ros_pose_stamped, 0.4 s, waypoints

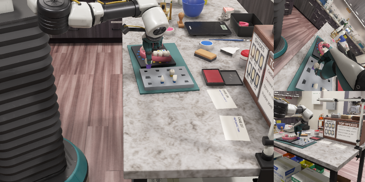R 384 -501 103, 6 2 -100, 47 88 5, 8, tips 15 31 124, 15 64 125, 7 44 64, -10 41 57, -21 40 52. Base. Camera -281 -1456 706, 46 71 -54, 84 -54 1
pose: {position: {x: 0.3839, y: -0.5011, z: 0.1030}, orientation: {x: 0.242, y: 0.970, z: 0.017, w: 0.029}}
gripper: {position: 0.0078}
thumb: {thumb_x: 0.0148, thumb_y: 0.0312, thumb_z: 0.1243}
index: {index_x: 0.0151, index_y: 0.0642, index_z: 0.1249}
middle: {middle_x: 0.0068, middle_y: 0.0439, middle_z: 0.0637}
ring: {ring_x: -0.0096, ring_y: 0.0412, ring_z: 0.0572}
little: {little_x: -0.0211, little_y: 0.0402, little_z: 0.0521}
base: {forward: 0.0000, left: 0.0000, turn_left: 0.000}

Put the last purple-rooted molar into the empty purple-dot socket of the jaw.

pose: {position: {x: 0.4167, y: -0.4748, z: 0.1190}, orientation: {x: 0.424, y: 0.905, z: 0.010, w: 0.030}}
gripper: {position: 0.0000}
thumb: {thumb_x: 0.0168, thumb_y: 0.0459, thumb_z: 0.1194}
index: {index_x: 0.0171, index_y: 0.0513, index_z: 0.1208}
middle: {middle_x: 0.0068, middle_y: 0.0454, middle_z: 0.0624}
ring: {ring_x: -0.0104, ring_y: 0.0419, ring_z: 0.0566}
little: {little_x: -0.0214, little_y: 0.0417, little_z: 0.0507}
base: {forward: 0.0000, left: -0.0001, turn_left: 0.000}
